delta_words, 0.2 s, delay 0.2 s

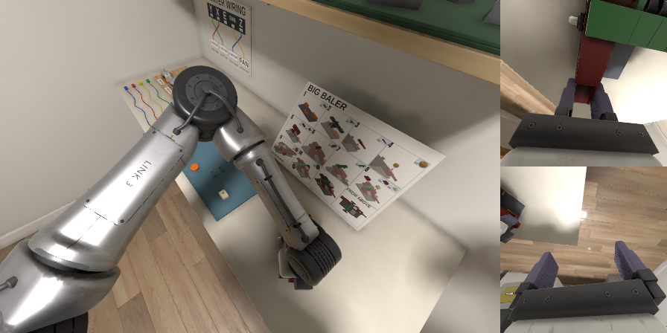R 351 285 -118, 0 100 0, 83 0 -55, 94. L 111 541 69, -1 100 -1, 100 1 -1, 27. Base. Head 34 54. Camera 603, 0 81 59, 100 0 0

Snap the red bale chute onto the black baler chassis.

R right 0 L down 3 tipright 1 close 27 B500500500
